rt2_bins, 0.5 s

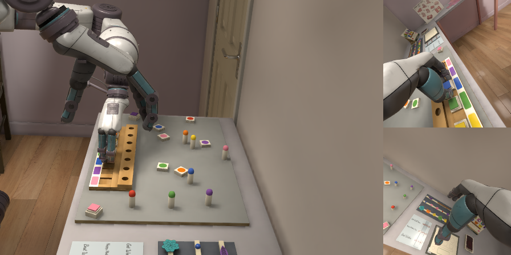R 617 -560 389, 0 0 -100, 100 0 0, 119, tips 21 -14 152, 30 130 154, 6 130 155. L 571 -117 54, 0 1 -100, 0 100 1, 27, tips 21 -33 153, 34 -81 155, 9 -81 155. Base. Camera 691 -1272 722, 10 89 -44, 99 -7 8

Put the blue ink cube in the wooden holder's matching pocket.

0 128 128 128 128 128 128 0 128 128 128 128 128 128 128 128 128 129 125 127 143 142 127 228 128 128 128 128 128 128 128 128 128 128 128 128
